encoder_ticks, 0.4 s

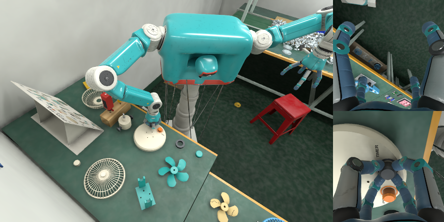R joints 74 55 -125 131 44 -53 14, 232 -265 37, -1 -2 -100, -8 100 -2, 18, tips 0 -18 120, 16 0 120, 0 14 119, -16 0 120. L joints 52 115 -28 130 124 -95 3, 262 398 427, -1 0 -100, -79 61 0, 124, tips 0 69 123, 69 0 124, 0 -69 124, -69 0 124. Torso joints 548. Base. Camera 815 -292 901, -62 11 -78, 8 99 8
2888,2670,631,3543,2543,1443,2209,18,0,-18,120,16,0,120,0,14,119,-16,0,120,2645,3358,1735,3532,3463,972,2079,124,0,69,123,69,0,124,0,-69,124,-69,0,124,548,0,0,2048

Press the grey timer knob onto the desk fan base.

2890,2671,631,3545,2544,1442,2208,21,0,-19,120,17,0,120,0,15,119,-17,0,120,2645,3359,1734,3533,3463,972,2078,125,0,68,124,69,0,124,0,-69,124,-69,0,124,548,0,0,2048
